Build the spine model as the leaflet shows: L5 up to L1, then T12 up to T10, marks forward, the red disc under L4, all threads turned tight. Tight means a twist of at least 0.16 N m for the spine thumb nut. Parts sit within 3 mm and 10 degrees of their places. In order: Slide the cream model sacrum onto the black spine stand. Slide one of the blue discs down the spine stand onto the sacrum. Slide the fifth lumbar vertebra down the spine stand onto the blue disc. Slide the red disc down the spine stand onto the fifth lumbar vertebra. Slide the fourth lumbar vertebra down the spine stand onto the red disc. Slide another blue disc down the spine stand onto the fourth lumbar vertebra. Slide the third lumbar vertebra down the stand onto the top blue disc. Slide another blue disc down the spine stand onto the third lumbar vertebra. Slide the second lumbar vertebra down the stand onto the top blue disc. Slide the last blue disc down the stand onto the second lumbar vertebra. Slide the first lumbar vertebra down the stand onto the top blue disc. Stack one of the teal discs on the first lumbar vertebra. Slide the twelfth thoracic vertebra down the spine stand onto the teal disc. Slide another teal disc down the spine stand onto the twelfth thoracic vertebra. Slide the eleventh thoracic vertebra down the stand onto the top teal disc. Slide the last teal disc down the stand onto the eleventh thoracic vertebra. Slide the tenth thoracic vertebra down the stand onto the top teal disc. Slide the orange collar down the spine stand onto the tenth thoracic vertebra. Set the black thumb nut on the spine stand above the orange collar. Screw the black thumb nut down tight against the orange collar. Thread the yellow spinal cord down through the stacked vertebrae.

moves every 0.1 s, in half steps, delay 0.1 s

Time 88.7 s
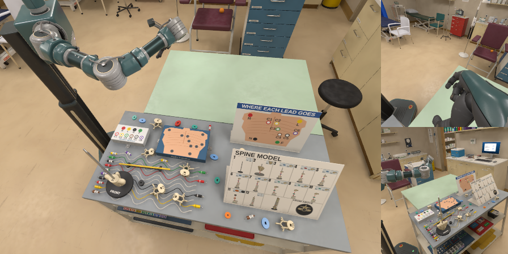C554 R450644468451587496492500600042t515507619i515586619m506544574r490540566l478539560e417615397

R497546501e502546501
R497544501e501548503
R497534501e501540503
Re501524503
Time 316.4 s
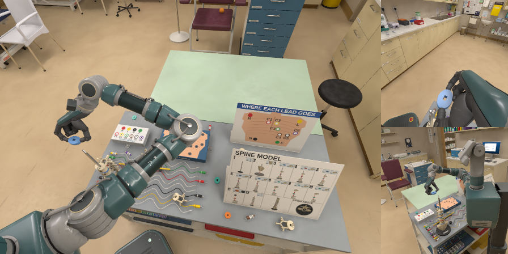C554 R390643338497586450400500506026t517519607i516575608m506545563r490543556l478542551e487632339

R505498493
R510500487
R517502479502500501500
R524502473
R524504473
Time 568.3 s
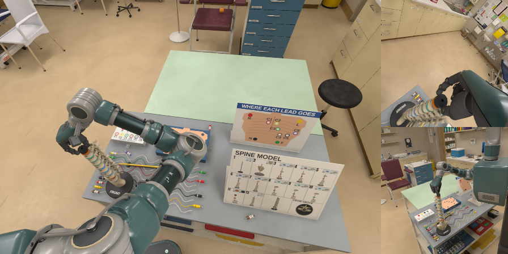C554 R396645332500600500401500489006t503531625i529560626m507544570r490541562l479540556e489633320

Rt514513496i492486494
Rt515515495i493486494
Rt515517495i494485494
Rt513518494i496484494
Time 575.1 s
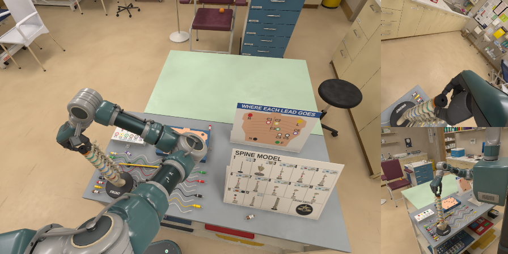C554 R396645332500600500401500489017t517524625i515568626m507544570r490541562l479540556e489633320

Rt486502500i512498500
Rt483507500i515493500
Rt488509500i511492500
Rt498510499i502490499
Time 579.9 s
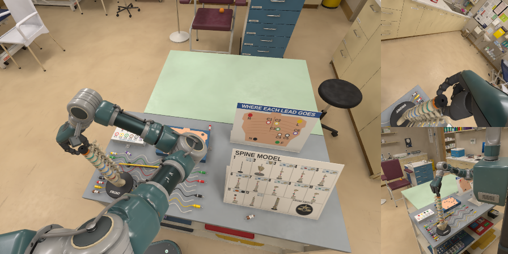C554 R396645332500600500401500489006t502532625i528560626m507544570r490541562l479540556e489633320

Rt514513496i493487494
Rt515514496i493486494
Rt515516495i494485494
Rt514517495i495484494
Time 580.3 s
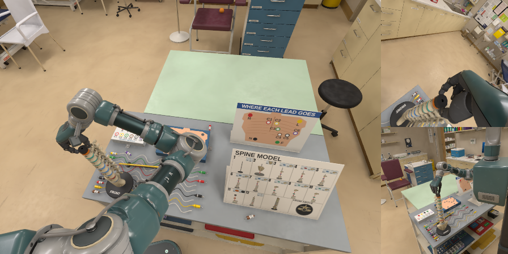C554 R396645332500600500401500489011t507528625i522564626m507544570r490541562l479540556e489633320

Rt512518494
Rt509519494
Rt502500499i498501500
Rt501496500i498504500
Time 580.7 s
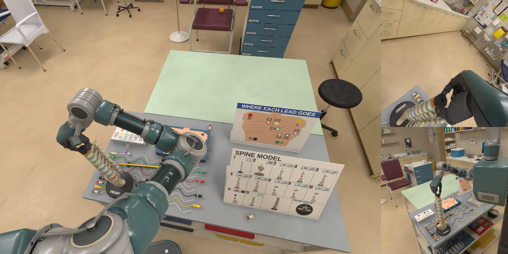C554 R396645333500600500401500489014t517526625i516566626m507544570r490541562l479540556e489633320

Rt500496500i499504500
Rt495498500i505502500
Rt487502500i511499500
Rt483506500i515494500
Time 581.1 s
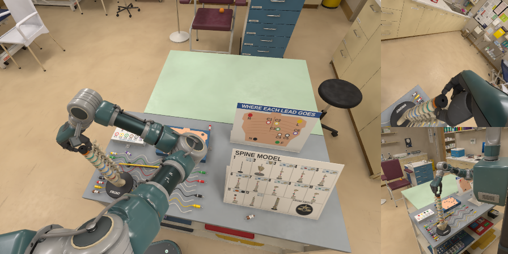C554 R396645332500600500401500489019t514523625i518569626m507544570r490541562l479540556e489633320

Rt486508499i513493499
Rt496510499i504491499
Rt506513499i495487497
Rt512515498i491484495
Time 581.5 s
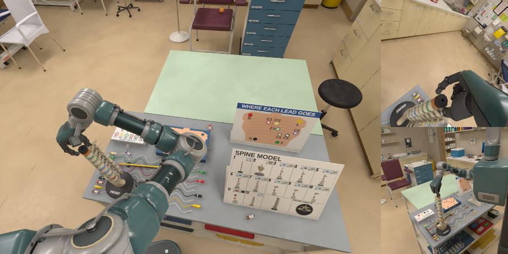C554 R396645332500600500401500489005t499533624i531560625m507544570r490541562l479540556e489633320

Rt515510499i493487496
Ri493488496
Rt514510498i493488495
Rt514512497i493487494
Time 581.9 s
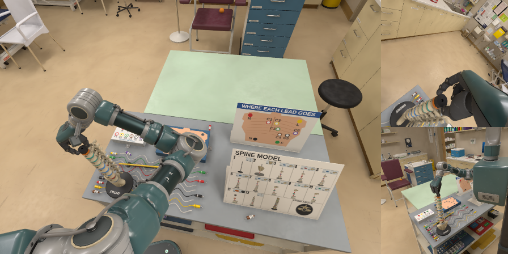C554 R396645332500600500401500489006t503532625i528560626m507544570r490541562l479540556e489633320

Rt514513496i493487494
Rt515515495i493486494
Rt514516495i493485494
Rt513517494
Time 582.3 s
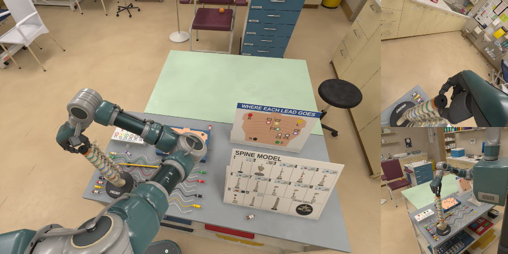C554 R396645332500600500401500489011t509528625i521564626m507544570r490541562l479540556e489633320

Rt511519494
Rt504501499i498500500
Rt503498500i499503500
Rt502497500i499504500
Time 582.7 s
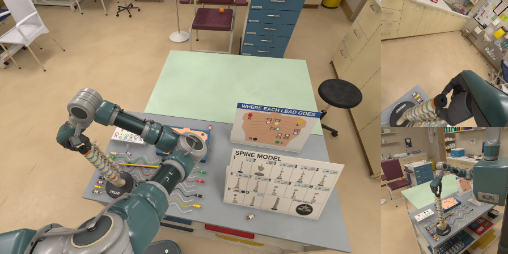C554 R396645333500600500401500489015t515525624i515566626m507544570r490541562l479540556e489633320

Rt498498500i502503500
Rt490500500i508500500
Rt484504500i514496500
Rt484508500i514493500
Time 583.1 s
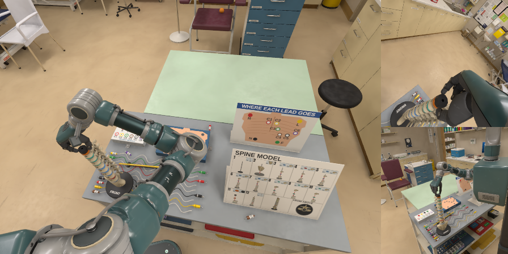C554 R396645332500600500401500489018t510523625i521569626m507544570r490541562l479540556e489633320

Rt492509499i508492499
Rt503512499i499489498
Rt511515498i493485496
Rt512515498i491484495
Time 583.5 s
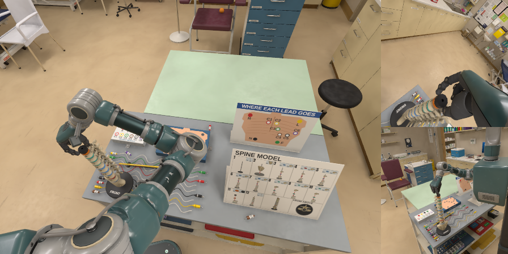C554 R396645332500600500401500489004t500533624i531559625m507544570r490541562l479540556e489633320

Rt514510499i492488496
Rt515510498i493488495
Ri494487494
Rt514513496i493487494
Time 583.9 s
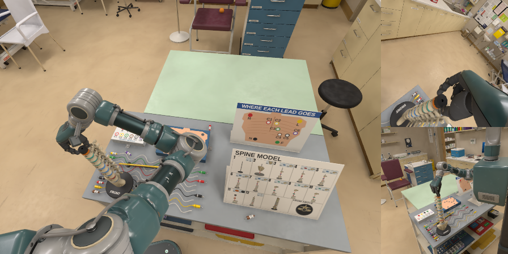C554 R396645332500600500401500489007t504531625i527561626m507544570r490541562l479540556e489633320

Rt514514495
R500500496i493485494
Rt512517494i495484494
Rt511518494
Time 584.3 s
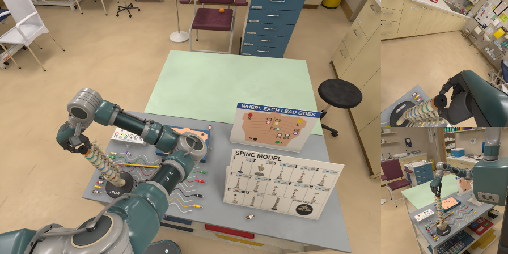C554 R396645332500600500401500489012t511527625i520564626m507544570r490541562l479540556e489633320

hold
Rt503499500i498502500
Rt501496500i498505500
Rt500496500i499504500
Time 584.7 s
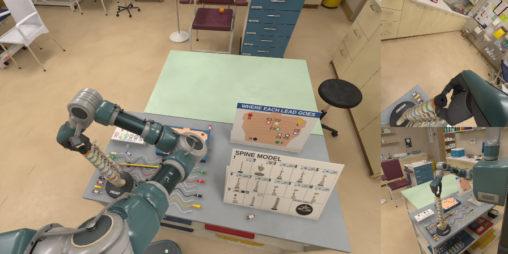C554 R396645333500600500401500489015t516526624i515566626m507544570r490541562l479540556e489633320

Rt494498500i506502500
Rt487502500i513498500
Rt483507500i515493500
Rt488509500i511492500
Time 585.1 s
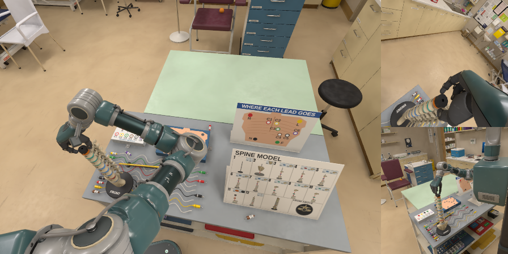C554 R396645332500600500401500489017t507524625i525568626m507544570r490541562l479540556e489633320

Rt498510500i502490499
Rt508514499i494487497
Rt512515498i491484495
Rt514510499i492487496
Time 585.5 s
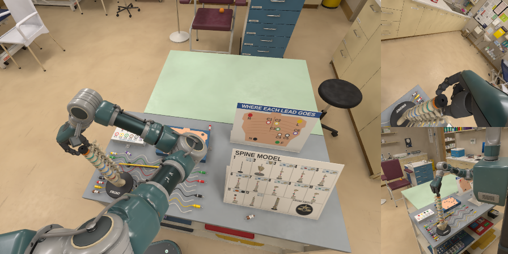C554 R396645332500600500401500489004t500533625i530559626m507544570r490541562l479540556e489633320

Rt514510498i493487495
Rt514511497
Rt514512497i493487494
Rt515514496i493486494
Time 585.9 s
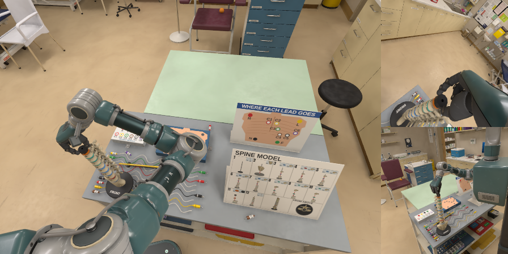C554 R396645332500600500401500489007t504530625i528561626m507544570r490541562l479540556e489633320

Rt515515495i493486494
Ri494484494
Rt513518494i495483494
hold
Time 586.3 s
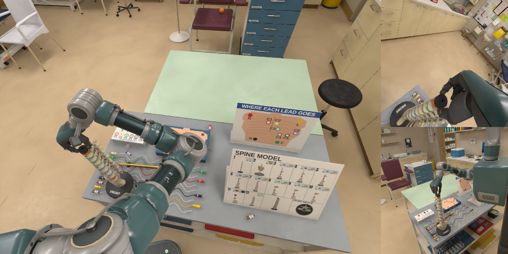C554 R396645332500600500401500489013t511527625i519565626m507544570r490541562l479540556e489633320

Rt505500499i498501499
Rt502497499i499503499
Rt500496500i499504500
Rt496498500i503502500
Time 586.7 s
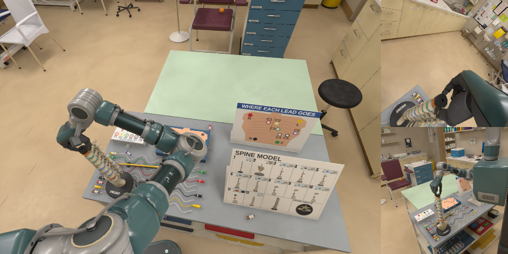C554 R396645332500600500401500489017t517524624i515568625m507544570r490541562l479540556e489633320

Rt488501500i510499500
Rt484505500i515495500
Rt485508500i514492500
Rt494509500i506491499
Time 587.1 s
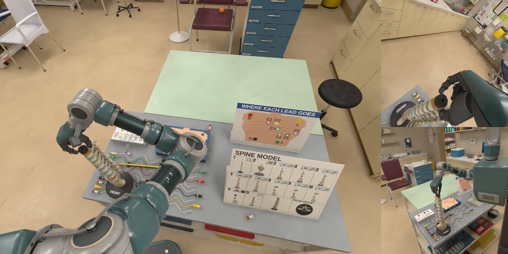C554 R396645332500600500401500489015t503526624i528566626m507544570r490541562l479540556e489633320

R497500497t504513499i497488497
Rt512515498i492485496
Rt514510499i492487496
Rt514510499i493488496
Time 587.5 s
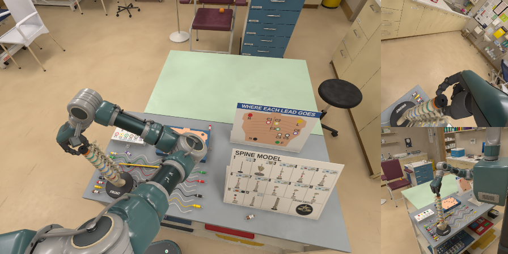C554 R396645332500600500401500489003t501534624i530558625m507544570r490541562l479540556e489633320

Rt514510498i493488495
Rt514512497i493488495
Rt514513496i492487494
Rt515515495
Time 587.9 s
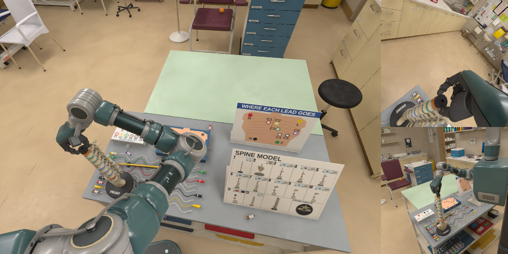C554 R396645332500600500401500489008t505530625i526561626m507544570r490541562l479540556e489633320

Ri494485494
Rt513518494i496484494
hold
Rt504501499i497501500
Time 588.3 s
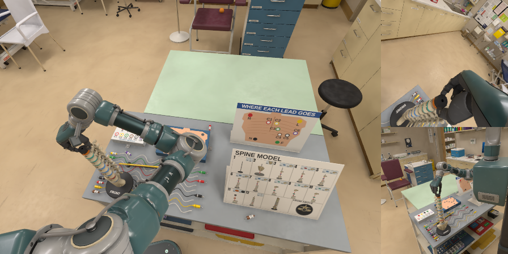C554 R396645332500600500401500489013t514526625i517564626m507544570r490541562l479540556e489633320

Rt502499499i498503500
Rt502497500i499505500
Rt499498500i501503500
Rt492499500i507501500
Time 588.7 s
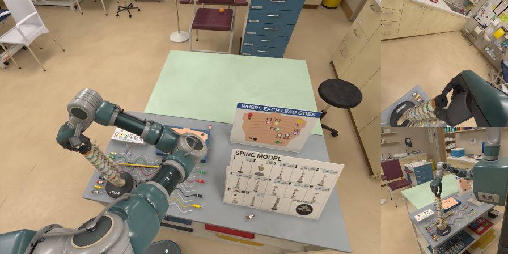C554 R396645332500600500401500489018t516524624i515569626m507544570r490541562l479540556e489633320

Rt485503500i513496500
Rt484507500i515493500
R499500497t490509499i509492499
Rt501511499i501490498
